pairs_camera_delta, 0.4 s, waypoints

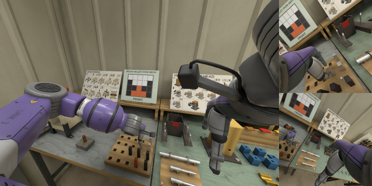R 163 111 213, 0 94 34, 49 -30 82, 96, tips 15 -12 123, 21 106 124, 4 106 125, -13 107 122. L 10 266 527, 1 93 38, -21 37 -90, 12, tips 15 -28 124, 15 -67 126, 6 -43 74, -10 -40 66. Base. Camera 1280, 0 -94 -34

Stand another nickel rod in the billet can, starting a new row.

R: position x=+0 y=+0 z=-1 | L: position x=+0 y=+13 z=+5 rotation rx=-0.1 ry=+0.0 rz=+0.0 grip=-10 thumb thumb_x=+0 thumb_y=-7 thumb_z=+1 index index_x=+1 index_y=+9 index_z=+0 middle middle_x=+0 middle_y=+0 middle_z=+0 ring ring_x=+0 ring_y=+0 ring_z=-1 | base forward=+0 left=+0 turn_left=+0.0
